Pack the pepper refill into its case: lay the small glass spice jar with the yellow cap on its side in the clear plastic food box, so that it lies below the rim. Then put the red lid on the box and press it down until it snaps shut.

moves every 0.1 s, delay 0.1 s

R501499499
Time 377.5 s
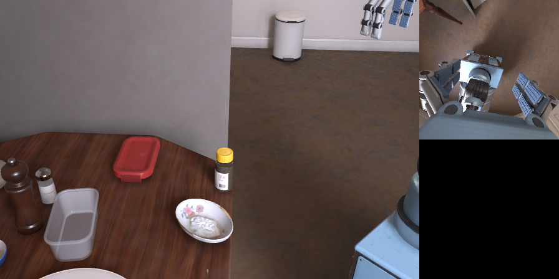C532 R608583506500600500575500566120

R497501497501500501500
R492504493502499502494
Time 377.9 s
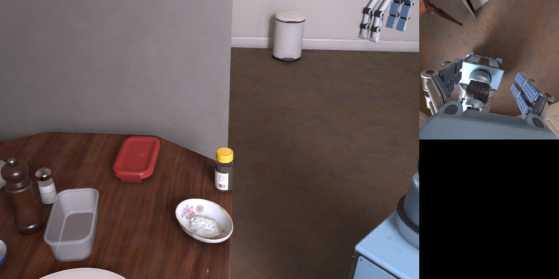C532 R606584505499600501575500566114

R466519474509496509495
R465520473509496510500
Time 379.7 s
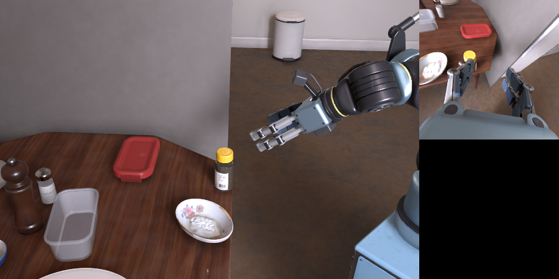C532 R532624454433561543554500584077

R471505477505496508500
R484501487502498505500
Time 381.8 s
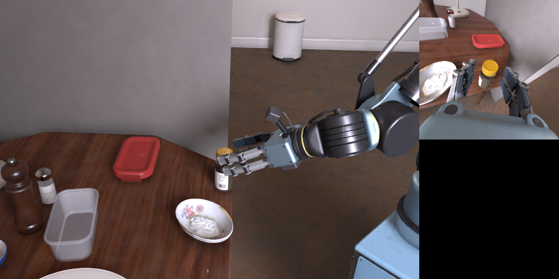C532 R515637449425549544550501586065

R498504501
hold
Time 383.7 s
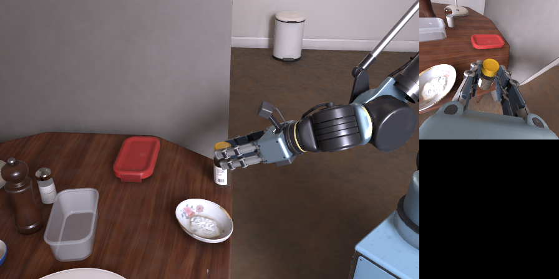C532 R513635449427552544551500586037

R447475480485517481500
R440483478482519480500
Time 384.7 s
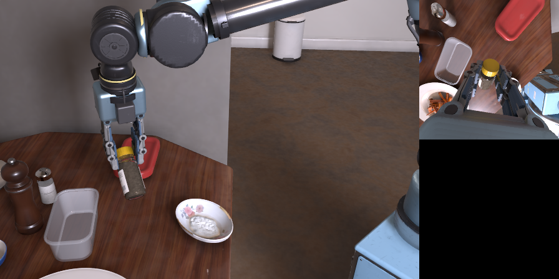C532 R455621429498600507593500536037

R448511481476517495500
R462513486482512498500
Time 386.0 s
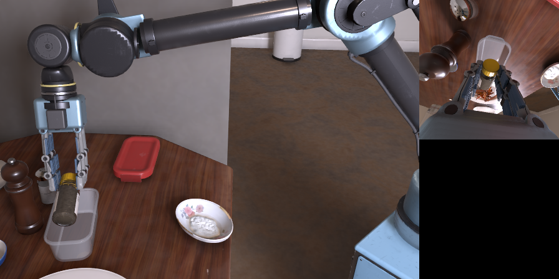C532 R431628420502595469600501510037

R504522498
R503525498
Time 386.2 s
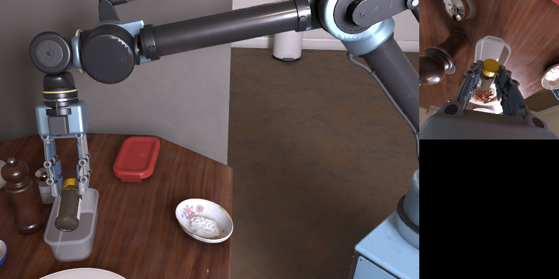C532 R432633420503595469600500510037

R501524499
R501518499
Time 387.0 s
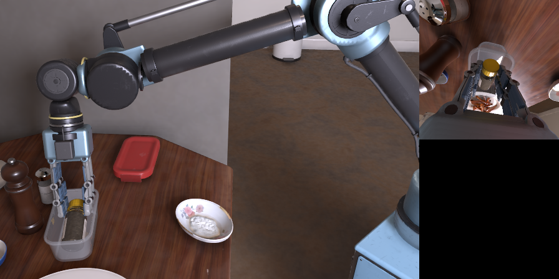C532 R432645420503595469600500510037

hold
hold
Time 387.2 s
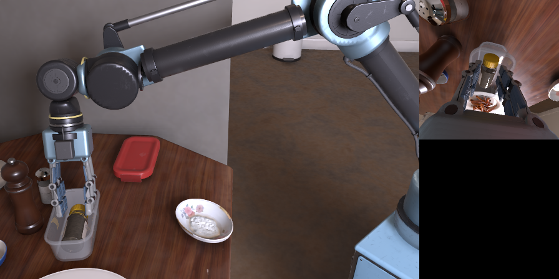C532 R432645419503595469600500510043

hold
hold
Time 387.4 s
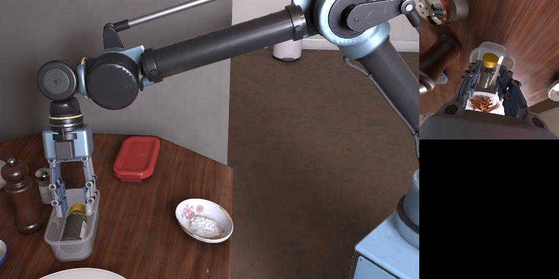C532 R432645419503595469600500510043

hold
R500492499
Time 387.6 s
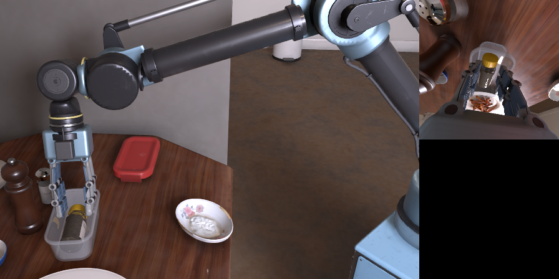C532 R432645419503595469600500510043

R500484499
R501476500
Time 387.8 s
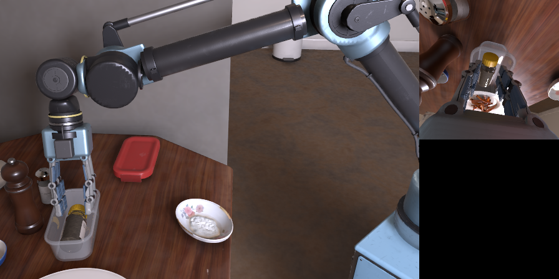C532 R432643419503595469600500510043

R502474503501500500515
R506479513503501500500
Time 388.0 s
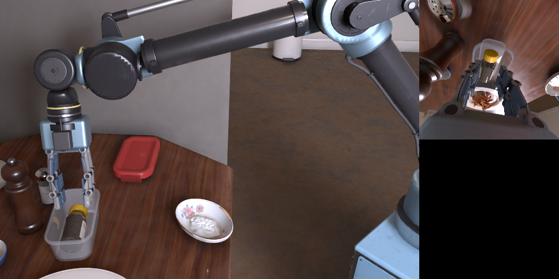C532 R432638420503595469600500510044

R512489526505502501527
R518499542507504501500
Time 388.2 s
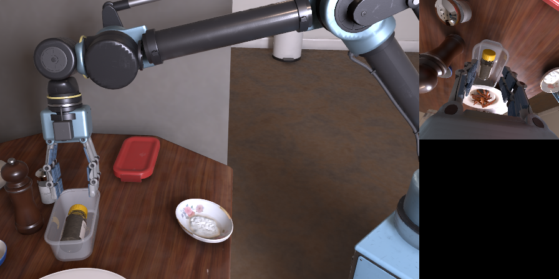C532 R434634423503596471600499509062

R522505552508505501520
R523509557509505500500
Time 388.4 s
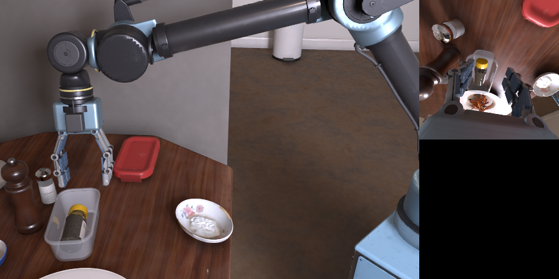C532 R437634430502597475600500507074

R524511559510505500520
R524515559511505500500
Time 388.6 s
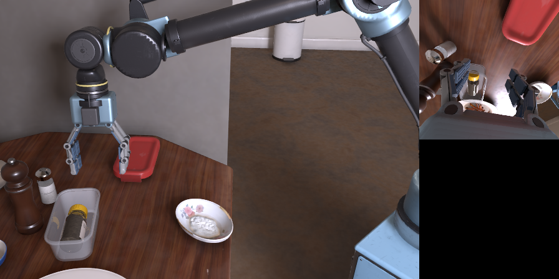C532 R442637444500598482600500502092

R525515558511505500521
R522516553510505500500
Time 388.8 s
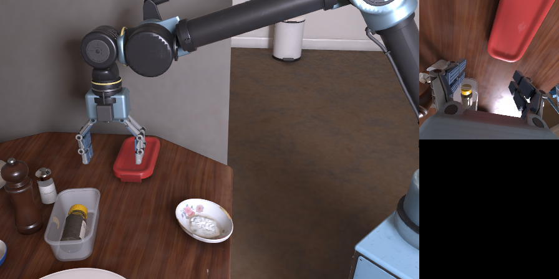C532 R447640457500599489600500499107

R519515546508504499500
R514512533506503499500
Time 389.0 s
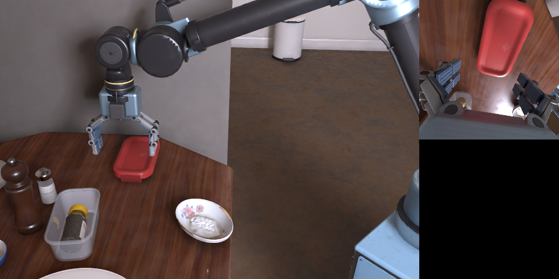C532 R452644467499600495600501495120

R509508520504502499500
R504504508503501500500
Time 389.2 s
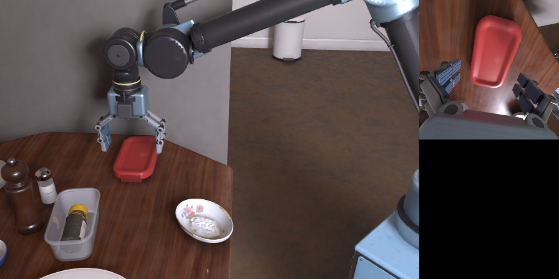C532 R455646474500600498600500493120

hold
hold
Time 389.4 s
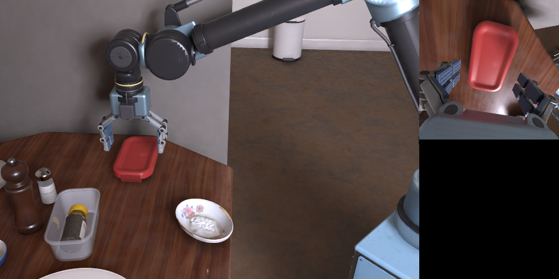C532 R455647475500600500600500493120

hold
R501504499
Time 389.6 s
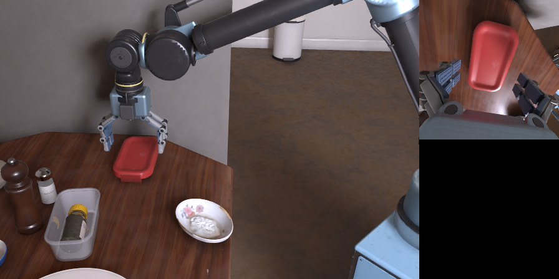C532 R455647475500600500600500493120

R501509500500500500497
R500516500
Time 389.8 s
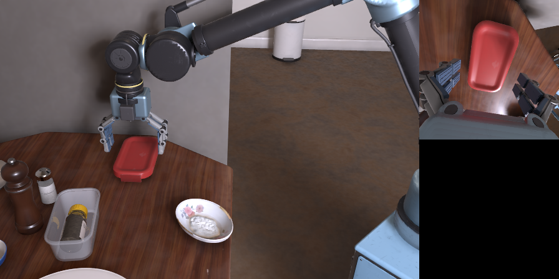C532 R455648475500600500600500493120

R500521500500500500496
R500519499
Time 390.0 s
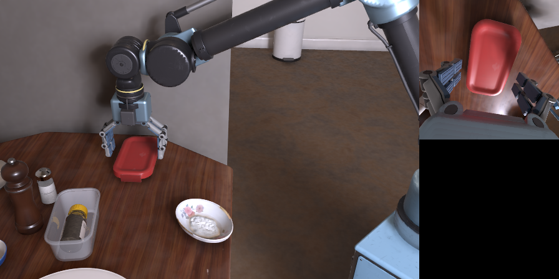C532 R455652475500600500600500493116

R500513499
R500505499
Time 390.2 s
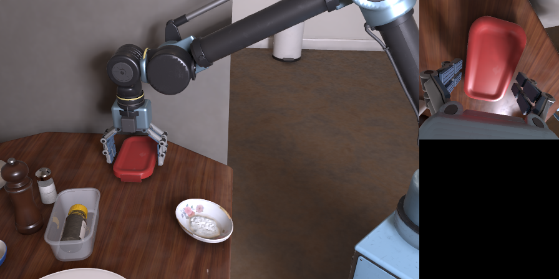C532 R455656475500600500600500493116

hold
hold
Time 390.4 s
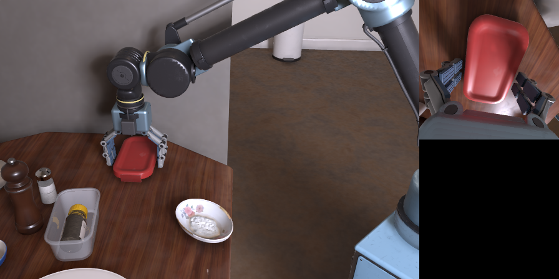C532 R455657475500600500600500493116

R501499500500500500476
hold
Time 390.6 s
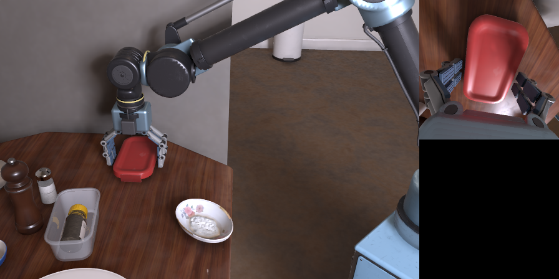C532 R455657475500600500600500493115

hold
hold
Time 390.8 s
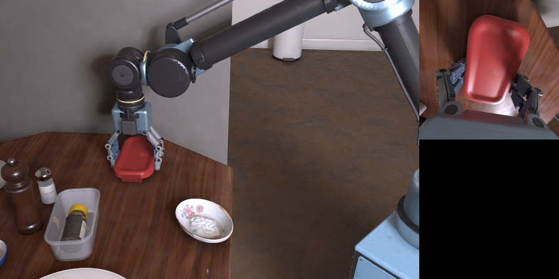C532 R455657475500600500600500493097

hold
R500499499500500500494
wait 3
R501492499
R500484497
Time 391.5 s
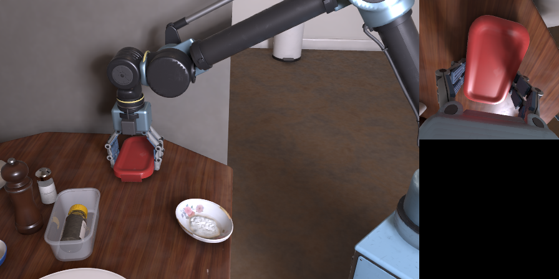C532 R455657475500600500600500493097

R497472489500499500500
R494465478
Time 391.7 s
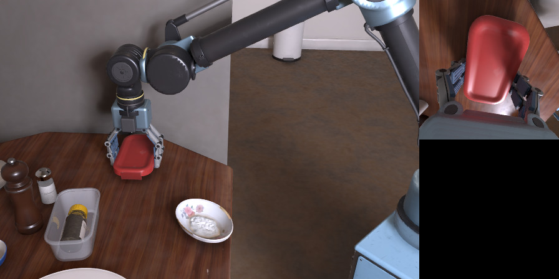C532 R455656475500600500600500493097

R490463463500498500500
R487469451500497500500
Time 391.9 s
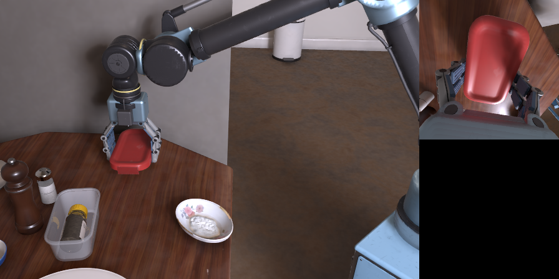C532 R453648471500600500600500494097

R484477443500496500500
R484482440500496500500
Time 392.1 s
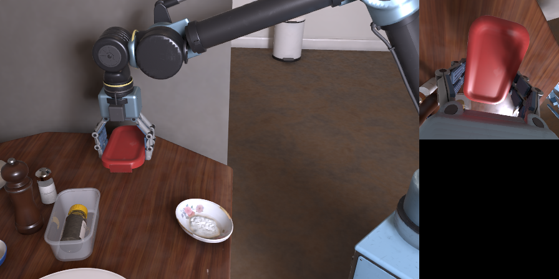C532 R451641462500600500600500496097

R483487440500496501500
R483491439499496501500
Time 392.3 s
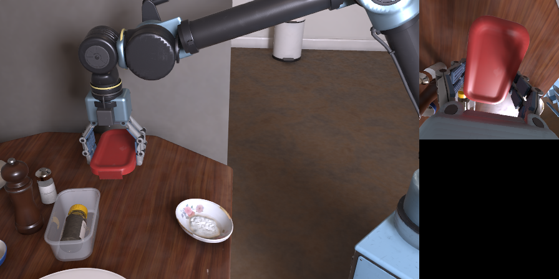C532 R447637450501600500600499498097

R483495439499496500500
R483497439499496500500
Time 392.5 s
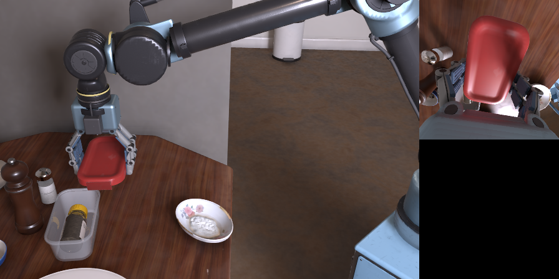C532 R444636441500600501600500501097

R484500444500496501500
R486503451500496501500
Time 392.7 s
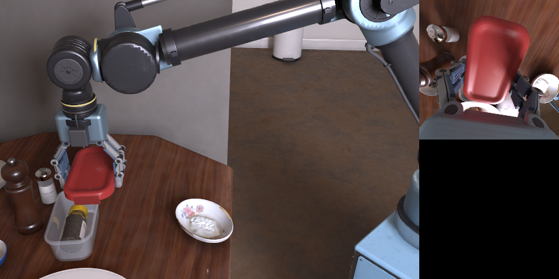C532 R440635425501600500600499504097

R491505465
R495506479499499500500
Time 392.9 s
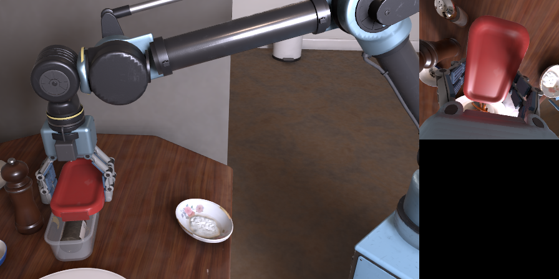C532 R437635415500600501600500507097

R498503491
hold
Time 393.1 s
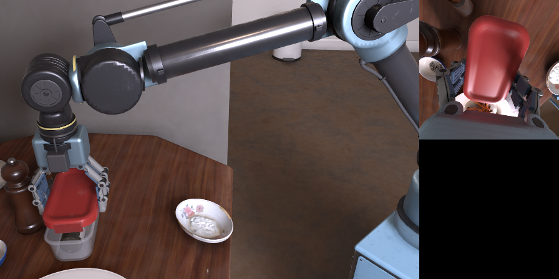C532 R435637410500600500600500508097

hold
R501499500
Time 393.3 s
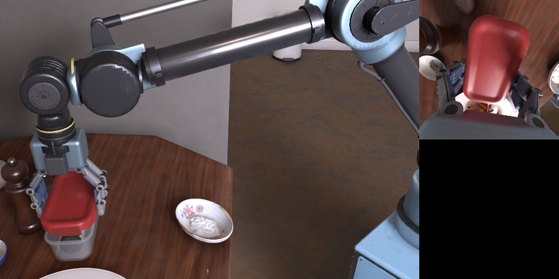C532 R435637409500600500600500508097

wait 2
R499502501498500502500
R497505501496500504500
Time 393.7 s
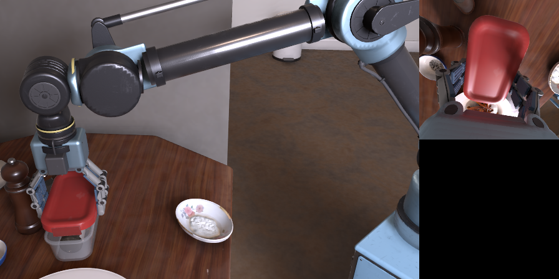C532 R435637409500600500600500508097

R498508502494500506500
R500509501493499506500
